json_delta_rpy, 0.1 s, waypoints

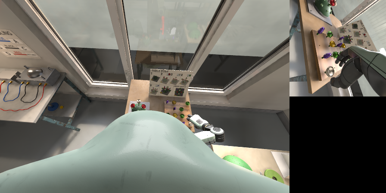R 340 -410 79, 18 -25 -95, 81 59 0, 54, tips 19 20 148, 31 92 150, 8 93 150, -13 48 79. Base. Camera 96 4 943, 49 3 -87, 6 -100 0

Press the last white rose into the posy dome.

{"arm": {"position": {"x": 1.0, "y": -0.2, "z": -13.5}, "rotation": {"roll": 0.1, "pitch": -0.2, "yaw": -0.2}, "thumb": {"thumb_x": 0.1, "thumb_y": -0.2, "thumb_z": -0.1}, "index": {"index_x": -0.3, "index_y": 1.2, "index_z": 0.2}, "middle": {"middle_x": -0.1, "middle_y": 0.2, "middle_z": -0.6}, "ring": {"ring_x": 0.0, "ring_y": -0.1, "ring_z": 0.0}}, "base": {"forward": -0.2, "left": 0.0, "turn_left": 0.1}}
